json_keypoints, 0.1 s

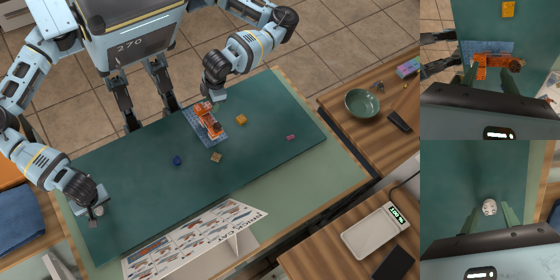R 514 -393 841, -1 1 -100, 5 -100 -1, 49. L 404 112 964, -1 -3 -100, 98 -19 0, 49. Base. Camera 981 -294 2019, -38 27 -88, 51 86 4
{"right": {"points": [514.8, -394.0, 960.6, 512.0, -358.4, 841.0, 515.3, -426.9, 840.2]}, "left": {"points": [404.6, 116.5, 1083.9, 437.6, 105.9, 963.9, 370.2, 119.0, 963.9]}, "base": [0.0, 0.0, 0.000]}

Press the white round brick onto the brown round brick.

{"right": {"points": [515.4, -393.9, 955.2, 513.1, -373.3, 835.4, 515.3, -411.9, 835.0]}, "left": {"points": [442.2, 160.0, 1072.9, 470.3, 141.7, 952.7, 408.9, 172.3, 953.2]}, "base": [0.0, -0.1, 0.000]}
